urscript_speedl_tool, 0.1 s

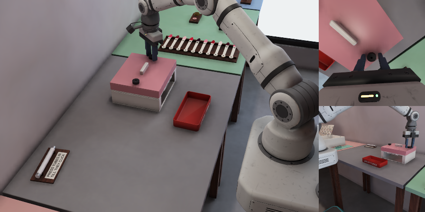R -50 869 1410, 0 100 0, -53 0 85, 38. Base. Camera 992, -1 63 78, 100 2 0

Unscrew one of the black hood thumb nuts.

speedl(in_tool([0.000, -0.002, -0.006, 0.00, -0.04, 2.13]), a=5)
rq_move(167)
set_base([0.000, 0.000, 0.00])
